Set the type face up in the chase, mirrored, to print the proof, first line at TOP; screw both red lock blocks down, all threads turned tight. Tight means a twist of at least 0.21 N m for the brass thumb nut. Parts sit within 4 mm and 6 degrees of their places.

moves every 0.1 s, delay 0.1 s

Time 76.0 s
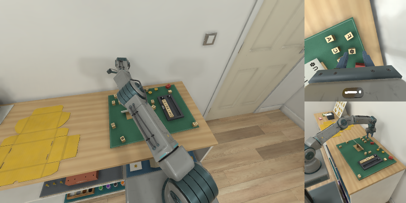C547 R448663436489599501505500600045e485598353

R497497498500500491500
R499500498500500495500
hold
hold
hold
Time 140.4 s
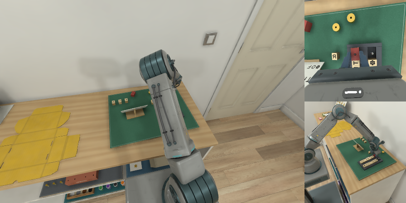C547 R524670425478594526594514530025e509560347

hold
hold
R498499501498499500500
R497497502496499501500
hold
R497497501499500501500
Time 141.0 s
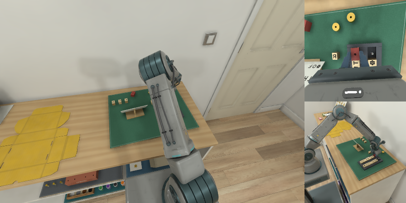C547 R524670425478595522594515530025e508561347

hold
hold
R497499501501500501500
R498501501503501498500
R498503501504501495500
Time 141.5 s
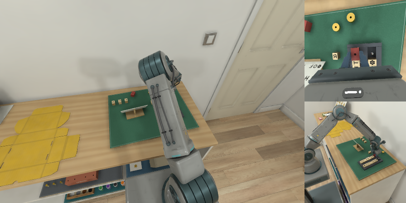C547 R524670425479595523595514529025e507561347

R498505501504501495500
R498506501503500497500
R498508502502500497500
R500501501500500500500
hold
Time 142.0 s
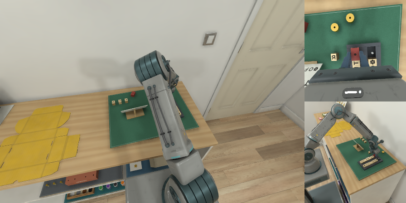C547 R524670425485595528596507528025e506560345

hold
hold
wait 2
R498499501
R497498501501500499500
R497498501
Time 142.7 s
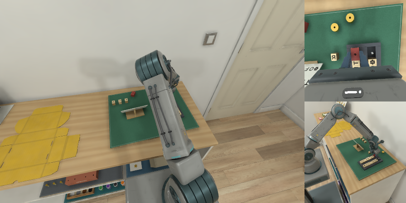C547 R524670425484595527596508528025e505560345

R497498501
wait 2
R497499501
R497501502
R497502502
R497503502
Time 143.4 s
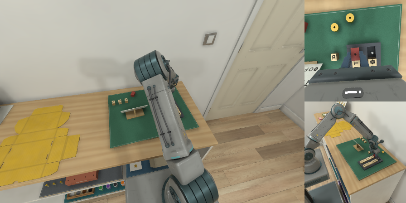C547 R524670425485595528596507528025e505560345

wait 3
R498503501
hold
R498503500500500500500
hold
R498503501
hold
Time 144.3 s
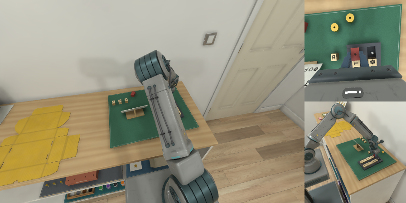C547 R524670425485595528596507528025e505559345

R498503500
R497503500
hold
R497503501
R496503501
R497503502
hold
R498502503
R499503502
hold
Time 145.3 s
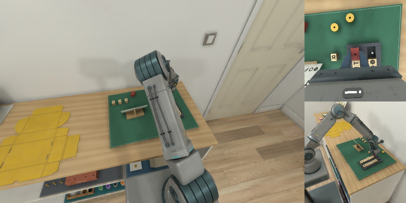C547 R524670425485595528596507528025e505560345

hold
R500503502
R500503501
R499503500
hold
R499504499
R498504499
R497503499
R497503498
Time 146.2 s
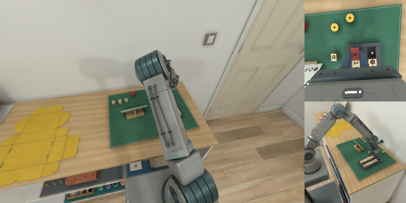C547 R524670425485595529596507528025e505559345

R497504499
R496503499
R495503500
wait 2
R495503502
R494502502
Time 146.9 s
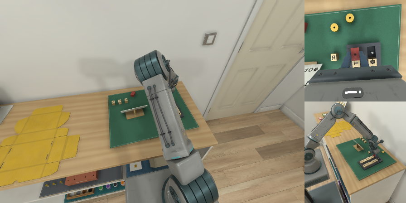C547 R524670425486595529596506528025e505559345

R495502503500500501500
hold
R495502504
R496502505
R497502505
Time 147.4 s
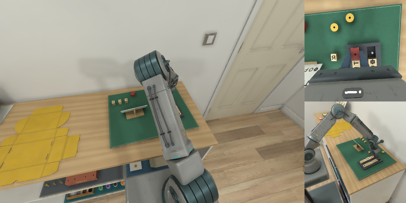C547 R524670426485595527596507528025e505560346

R498502504
R498502502
R499503501
R499503500
R499504499
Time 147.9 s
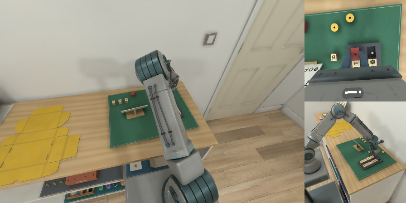C547 R524670425485595529596507528025e506559345

hold
R500504499
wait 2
R501504498
hold
R501505497
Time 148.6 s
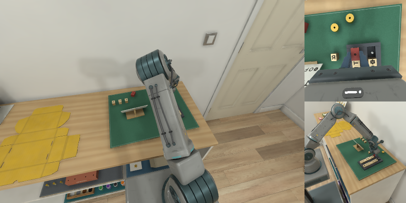C547 R524671425484594529596507528025e507559345

hold
R500500499
R500501500500500500500
R500502501501500501500
R499502502502500501500
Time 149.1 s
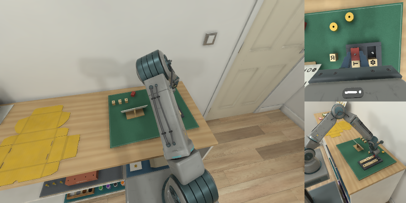C547 R524672425484594530596507528025e507559346

R499503502502500501500
R499503502
R499502503501500501500
R499503502
R499503502501500502500
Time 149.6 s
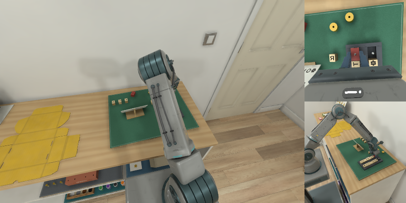C547 R524673425483594531596508528025e508559346

hold
hold
R498503501
R498503501500500500500
R500501501
hold
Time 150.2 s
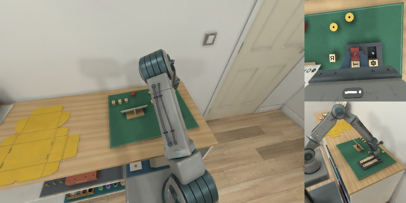C547 R524673425483593531596508528025e508559346

hold
hold
hold
R500500500500500500500
hold
hold
hold
R500500500500500500511
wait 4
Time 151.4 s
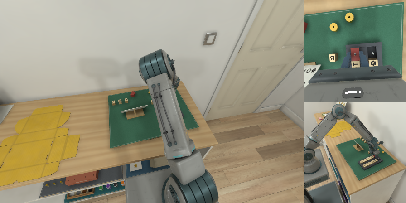C547 R524673425482593531596509528026e509559346

hold
R500498500
R500493500
R496486501500501500500
R488478503498503500500
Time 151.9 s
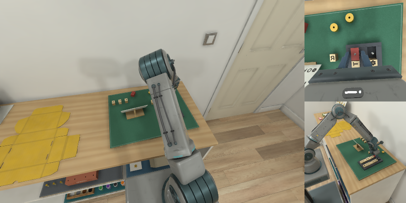C547 R524670425482593531596509528036e508557344

R477475505495506500500
R462482509492509499500
R450493511490513498500e459523498
R443499513489515498500e458533501
R440500514489516498500e464538504
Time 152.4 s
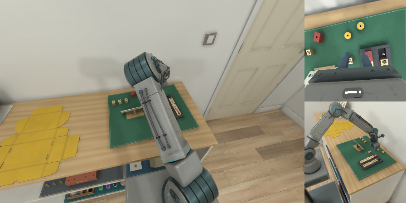C547 R505662429488597521599510511036e491565342

R440501514489516497500
R441504514490516497500
R446511513491515497500
R456516511493512497500
R470517507495508498500
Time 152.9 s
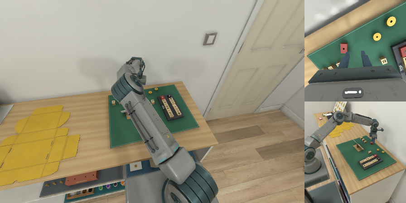C547 R475665436498600504598502482036e483589349

R482513504498505499500
R493506503
R498501501
R500499500500500501500
hold
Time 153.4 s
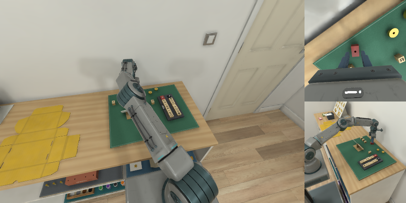C547 R468670437500600501597500475036e484596352

hold
R501501503
R502503505500501500500
R502506504
R500508501
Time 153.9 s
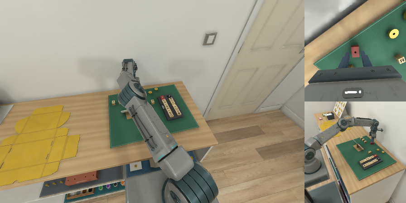C547 R468671439500600500597500475036e485598353

R499508500
R500507500
R500505500
R500503499500500500481
hold
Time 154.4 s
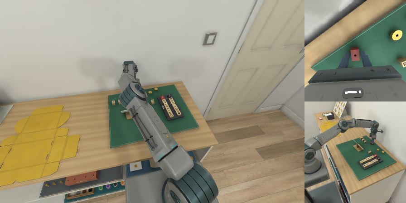C547 R468674439500600500597500475036e485599354

R500501500
hold
R500500500
hold
R500500500500500500490
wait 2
R500494500
R502486500500499500500
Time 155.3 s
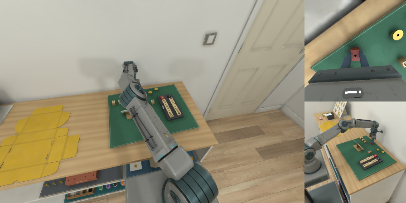C547 R468674439500600500597500474025e485599353

R511477498500498500500
R521472497500496500500e500476494
R535478495499492499500e502475493
R547488494499490499500e505475494
R556495493499488499500e509476496
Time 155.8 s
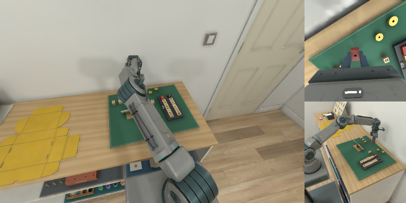C547 R482663437501600500599499485025e486587351

R559498492499487498500e512479499
R560500492499487498500e516481501
R560500492499487499500e518484503
R561500492499487499500
R559500492499487498500
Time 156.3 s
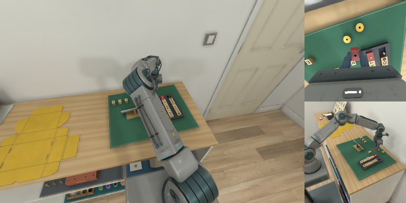C547 R515663433503600499599498510025e495577351

R553501492499488499500
R546502494499490499500
R533504496499493499500
R520505498499496499500
R509503499500498499500
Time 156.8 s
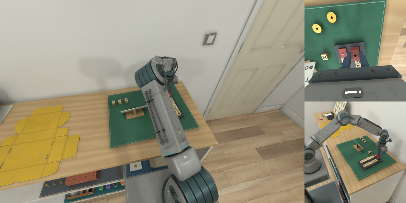C547 R536664430504600498597496526025e505574354

hold
hold
hold
hold
R500501499e498502500
R499503499500499501500e497503500
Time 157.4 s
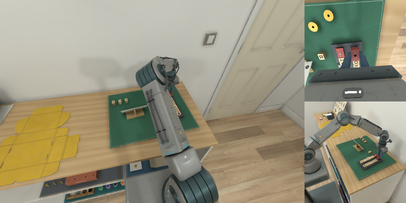C547 R537665430505600498596496526025e505574354

R499505499e498503501
R499505500500499500500e499502501
R499505500
R498506501
R499507501
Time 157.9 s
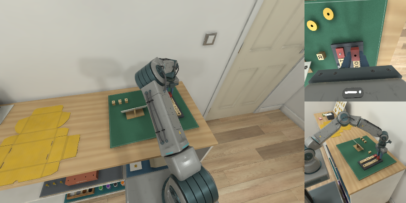C547 R536668429505600498596496528025e504575355

R499504501
R499504500
R499504500
R499505499501500501500
R499505499
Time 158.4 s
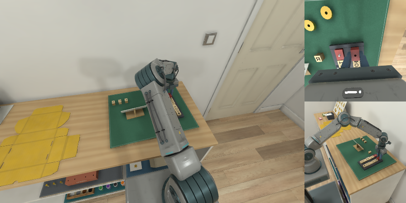C547 R536670429505600499596496528025e504576355

R499505500501500501500
R500505500501500502500
R500505500501500503500
R500505501501500503500
R500503501500500502500
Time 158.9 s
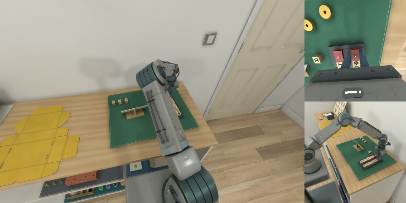C547 R536673429501600500596499527025e505576355

R500501501
R500501501500500501511
hold
hold
hold
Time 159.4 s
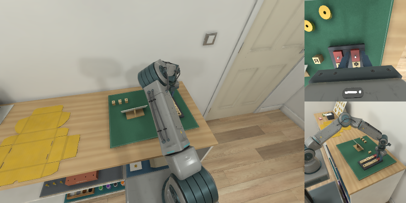C547 R537673429499600500596501527036e506576356

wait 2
R500494500
R499488501500498500500
R496484504501491500500
R492484508501483500500
R485489514501472500500
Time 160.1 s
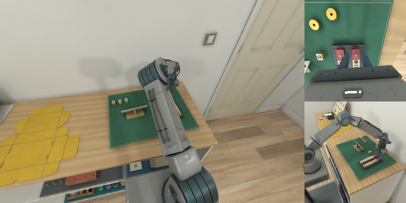C547 R535667431499600501592500540036e507573355

R480495519501462499500e503508505
R476500523501455499500e504514508
R474501524501451499500e506515509
R475500525502450499500e507517511
R475500524502451500500e508520511
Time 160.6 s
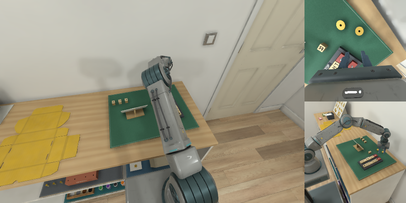C547 R522666443499600502532498595036e510580359

R476504522502455499500
R481508519502462499500
R486510514501473499500
R492509509501483500500
R496506504
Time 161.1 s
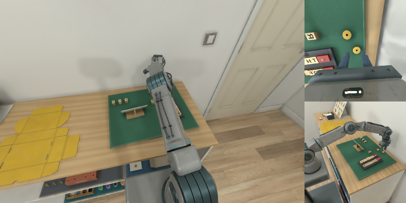C547 R513670452499600504471496596036e513591364

R499502501500498500500
hold
hold
R500506500
R500511500
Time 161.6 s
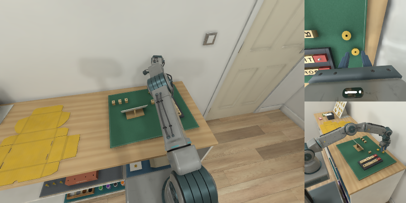C547 R512671452499600504469496595036e514593364

R500514501
R500512501
R500507500
R500503500501500500482
hold
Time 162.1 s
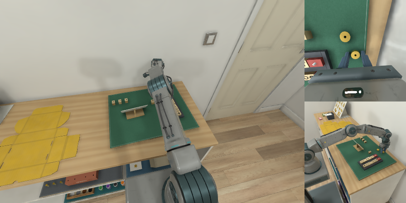C547 R512676453499600504469496595025e514595365

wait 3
R500501500500500500490
hold
hold
R500494500
R500486498499498500500
R502474493499491500500
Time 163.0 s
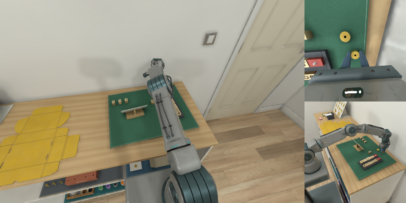C547 R512674452499600504468496595025e514594364

R506469487500482499500
R510473479500469499500
R512483471499458499500e499457483
R514493466498451498500
R514498464499449498500
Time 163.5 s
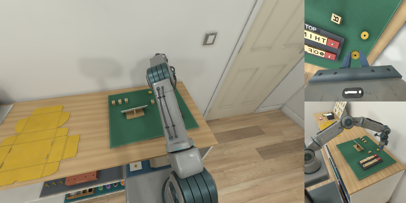C547 R518663440499600502419498558025e514573356

R513502470499457499500e523470487
R511504477498467500500e536479493
R509506482498473500500e548485497
R506507486500478500500e547491498
R504507490501484500500e538497499
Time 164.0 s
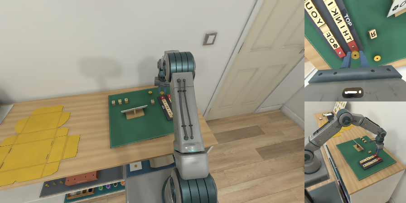C547 R523665427499600500400499500025e533561352

R501506494500491500500e521501501
R500502499e507501501
Re501501501
hold
hold
R500500498500500501500
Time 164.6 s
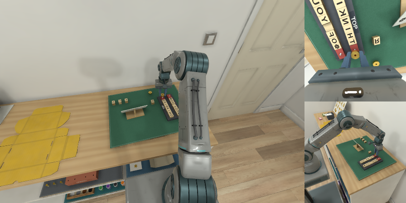C547 R524667426499600500400499492025e538562352

R501501495500500502500
R502501494500500502500
R501501496e510500499
R500503498e509503501
R500504499e506504502
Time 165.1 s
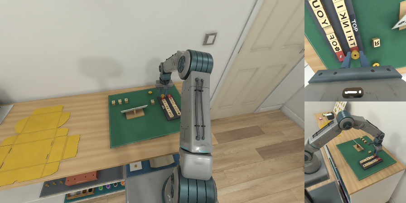C547 R524668424497600500400497492025e542561352

R499504500e505504502
R499505500e506504503
R500507500
hold
hold
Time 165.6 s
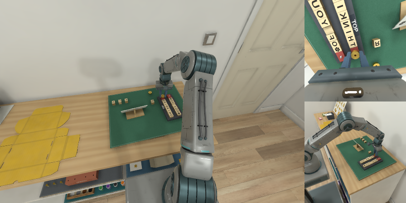C547 R524668425497600500400497492025e544562352

R499500500
hold
hold
R500500500
hold
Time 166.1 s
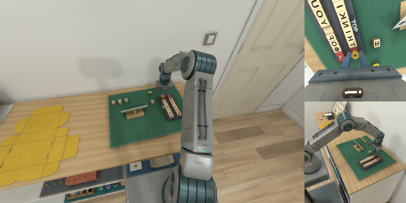C547 R524668424497600500400497492025e544562352

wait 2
R500501500
R500502500
R500503499
hold
R500502499
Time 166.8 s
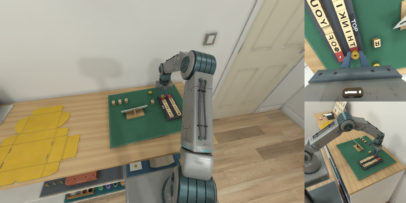C547 R524669424497600500400497492025e544562352

hold
hold
hold
R500502500
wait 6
R501502500
R501502499
R500502498
R499502499
hold
hold
R499502500
R498502500
R499502501
hold
R500502502
hold
R501502502
R501502501500500501500
R502502501
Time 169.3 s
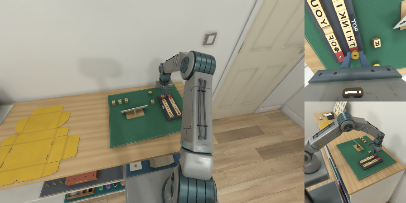C547 R524669425497600499400497492025e544562353

hold
R502502500
R502502499
R503502498
R502502498
R502502497
hold
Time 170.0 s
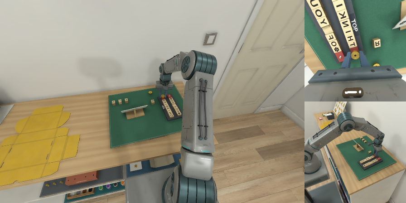C547 R524669424496600500400496492025e545562352

R501502497
R500502498
R499502499
R499502500
R499502501
hold
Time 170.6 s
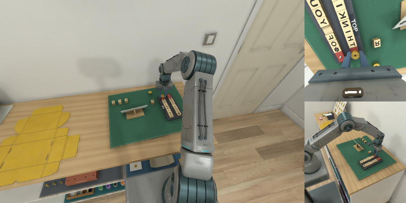C547 R524669425496600500400496492025e544562352

hold
R499502501500499500500
hold
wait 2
R497502502
R497502503
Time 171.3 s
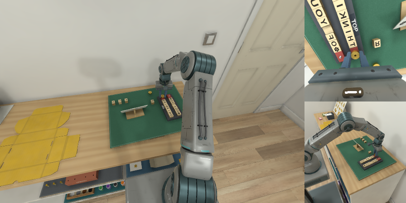C547 R524669425497600499400497492025e544563353

R496502503
R497501503
R498501501500500501500
R498502500500500500500
R499501500
R499500499
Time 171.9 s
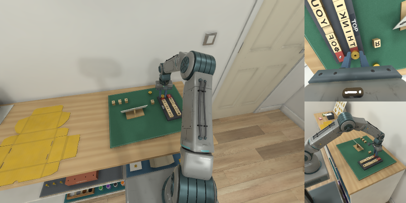C547 R524669424497600499400497492025e544563353

R500499499
R500498499
R500499499
R500500499
R500502499
R500503499
R500504499
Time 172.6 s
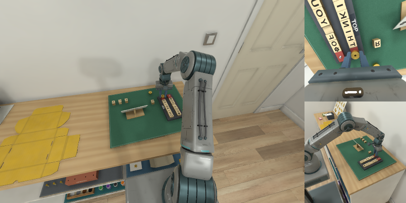C547 R524669424497600499400497492025e544562353

hold
R500503499499501500500
R500502500
R501502501
hold
R501502502
R502502503
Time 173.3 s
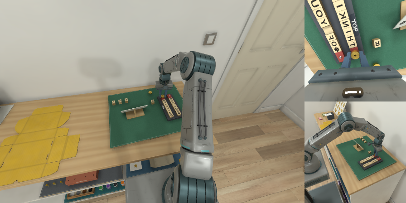C547 R524669425497600498400497492025e544563353

R503502504
R504502504
hold
R503502503
R503502502
R503502500
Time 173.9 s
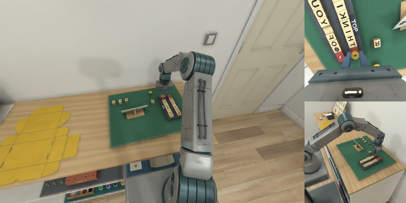C547 R524669425497600498400497492025e544563353

R502502499
R501502498
R500502498
hold
R499502499
